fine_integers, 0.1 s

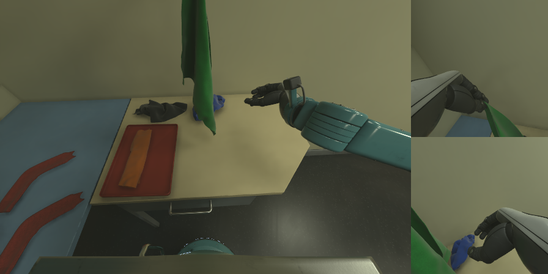R 506 -137 1089, 54 68 -50, 79 -62 0, 28, tips 16 26 124, 21 69 125, 4 71 125. L 586 25 1360, 47 12 -88, -62 -66 -42, 0, tips 14 -46 124, 23 -51 126, 4 -44 123. Base. Head 0 52. Camera 142 0 1360, 62 0 -78, 0 -100 0
50562,-13687,108905,-21550,-10434,-12460,2819,1561,2650,12403,2085,6871,12518,402,7067,12510,58610,2502,135987,-25537,11028,-5675,0,1436,-4618,12411,2304,-5073,12584,431,-4411,12293,0,0,0,5,8996

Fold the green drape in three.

50049,-11723,108758,-21712,-9730,-13116,2989,1454,2465,12417,2086,6966,12530,402,6967,12510,59205,2323,135687,-25642,10677,-5610,0,1796,-7080,11253,1843,-3063,11670,488,-3954,12027,6,-13,0,5,8985
